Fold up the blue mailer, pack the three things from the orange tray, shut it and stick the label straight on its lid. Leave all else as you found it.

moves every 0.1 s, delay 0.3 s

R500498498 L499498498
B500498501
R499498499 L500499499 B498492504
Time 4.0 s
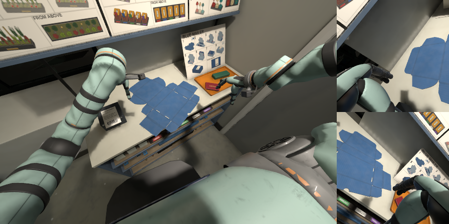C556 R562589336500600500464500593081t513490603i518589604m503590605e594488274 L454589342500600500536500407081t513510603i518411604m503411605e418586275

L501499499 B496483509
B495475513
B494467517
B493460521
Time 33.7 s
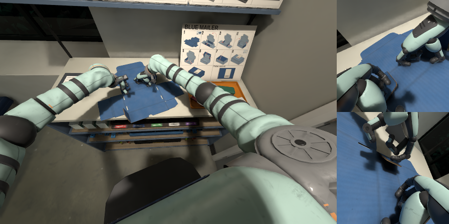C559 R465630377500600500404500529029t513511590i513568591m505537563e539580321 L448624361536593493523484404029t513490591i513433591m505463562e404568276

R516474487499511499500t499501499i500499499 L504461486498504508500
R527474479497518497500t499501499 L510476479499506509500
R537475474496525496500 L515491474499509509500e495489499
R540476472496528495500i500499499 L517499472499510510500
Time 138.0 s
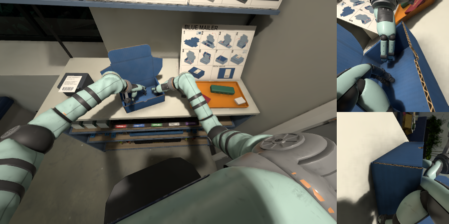C559 R489625367473571565408499461029t512518604i518560605m503559605e557612291 L463627352500600501433501425065t512500604i517423605m503421605e408577275

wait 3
R502503501502500501500 L499503499
R502497501501500501500 L498497498
R501490501500499502500 L497488498
R501483500497499502500 L498477498t501501501
R501471499492500499500e500487520 L499465496t501501500
R501462499487500496500e499478531 L498457496
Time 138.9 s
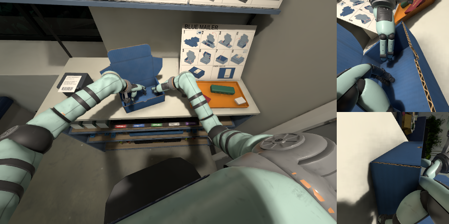C559 R489624367473572564408499462028t513519604i518560605m503559605e557612290 L463626351500600500433500425065t512499604i518422605m504421605e407577273

R500461500486499495500e500472535 L497459497
R500466501488499495500e500472532 L497466498
R500479501493500496500e499483520 L498480499
R500492500497500499500
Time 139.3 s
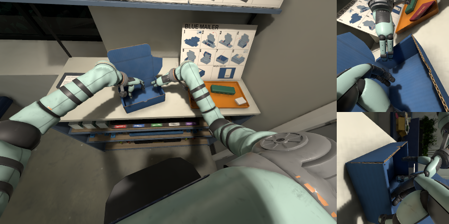C559 R490612366473579555408495461028t513519604i518560605m503559605e558606298 L462613350500600501433500426066t513500604i518422605m504421605e403570274

L500499498
hold
hold
hold
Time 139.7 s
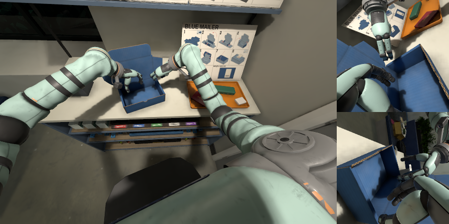C560 R490603366477586544408495461028t513519604i518560605m503559605e559598307 L461603350500600500433500426066t513500604i518422605m504421605e401564275

R499500498
L500499498
R499500498
hold
hold
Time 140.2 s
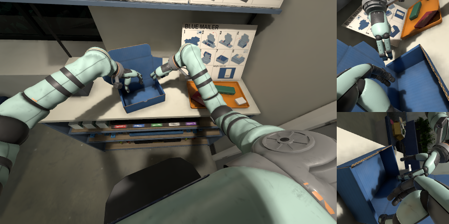C560 R490603366476586544408495461028t513519604i518560605m503559605e559599307 L461603350500600500433500426066t513500604i518422605m504421605e401565275

hold
R505497499498510501500t500494500i500505500m500506500 L499497497501497499500
R512495499495520503500t500489500i500511500m500511500 L497494495502494499500
R520495499493525504500t500484500i500515500m500516500 L494493493503492499500
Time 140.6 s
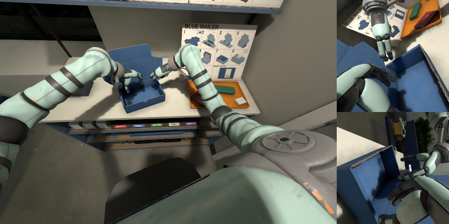C560 R490604366476586544408495461028t513519604i518560605m503559605e559599307 L461603349500600500433500426066t513500604i518422605m504421605e401565274

R528495499492528505500t500486500i500513500m500513500e512510485 L492493491503491499500
R537495500492529505500e515510483 L489493490503490499500
R545496501492529504500e519508483 L487493489504490499500
R552497502493529504500e523506483 L485493488504491498500
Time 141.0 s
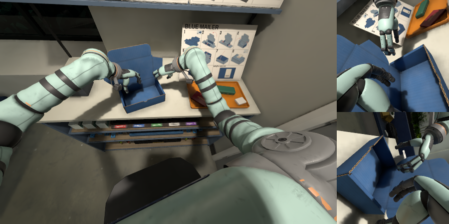C560 R497602366486589543401488492052t512507605i518572606m503572606e563601303 L459601348501600503441503420066t513500604i518422605m504421605e398564273

R557497503493528504500e524504483 L484493487503491498500
R559498503493527504500e523502485 L483494486503491499500
R560499503493526503500e522500486 L482494486503491499500
R559500503493525503500e521498487 L481496485502492499500
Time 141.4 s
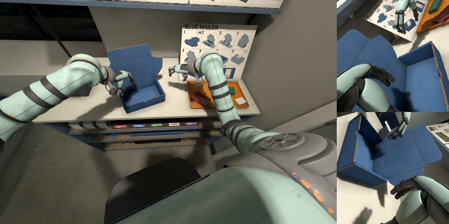C559 R518601367496593536409482536064t512501604i518577606m503577605e572605295 L453599343503600509453510412066t513500604i518422605m504421605e391565267

R559499503493524503500e520497488 L480495485502492499500
R560500503493524503500e518497490 L480495484503491499500
R560501503493525503500e516496491 L479495484503491499500
R559502503493526503500e514495493 L477496483503491499500
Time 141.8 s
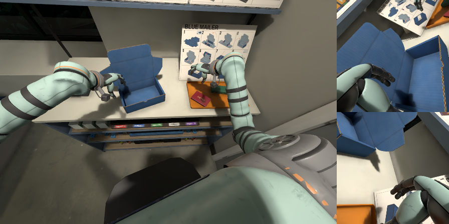C559 R544602368502597526431483570064t512501604i518577606m503577605e582606288 L445597338503599514466514407066t513500604i518422605m504421605e384565260

R558503502493528503500e511495496 L475496481503490499500
R552505502492529504500e507496499 L475496479504489499500
R543505501492529504500e503496503 L475495480504489499500
R529505500493525503500 L479496482503490498500
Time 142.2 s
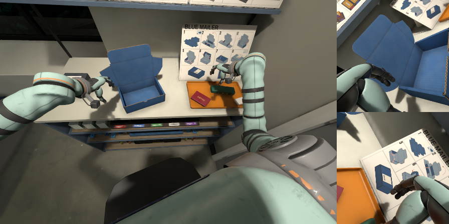C559 R571603369504599514464488593064t512501604i518577606m503577605e589604284 L435595331502598519480519404066t513500604i518422605m504421605e377566250

R516505500495520502500 L483497485502492499500
R507502500497512501500 L490498492501496500500
hold
R500499499 L500499499
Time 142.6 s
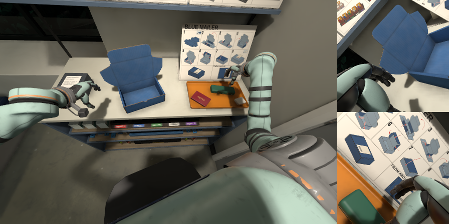C559 R587606369500600502504498600064t512501604i518577606m503577605e591602284 L425594324501597525495525403066t513500604i518422605m504421605e371565239

hold
hold
hold
hold
R500497499 L500498499
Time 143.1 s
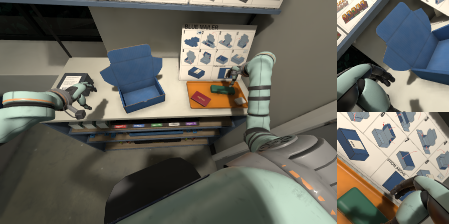C559 R588606369500600500511500599064t512501604i518577606m503577605e591602285 L424593322500597525497525403066t513500604i518422605m504421605e370565236

hold
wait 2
R498512498
R497526497
R499532498
